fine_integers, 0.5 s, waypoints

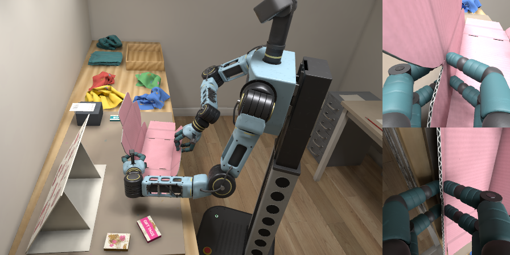R 354 68 860, 51 15 -84, 82 22 54, 0, tips 18 -11 127, 19 2 125, -19 2 125, -19 -10 127. L 504 209 859, 42 -87 -27, -89 -45 6, 0, tips 19 6 126, 19 -7 128, -19 -3 126, -19 11 128. Base. Camera 78 1047 1669, 19 -80 -57, -96 -28 8
35416,6827,85963,16624,21714,6371,0,1845,-1095,12663,1857,205,12494,-1857,207,12462,-1857,-1033,12688,50419,20931,85902,17902,-10472,13090,0,1909,598,12645,1857,-696,12792,-1857,-255,12620,-1857,1084,12825,0,0,0

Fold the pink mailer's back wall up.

35579,7641,85637,16587,21788,6411,0,1856,326,11823,1857,-1648,11245,-1857,-2010,10870,-1857,1956,10420,49817,21645,84355,17766,-11481,14109,0,1870,-981,11675,1857,2318,10527,-1857,2279,10538,-1857,-2355,10416,1,18,5
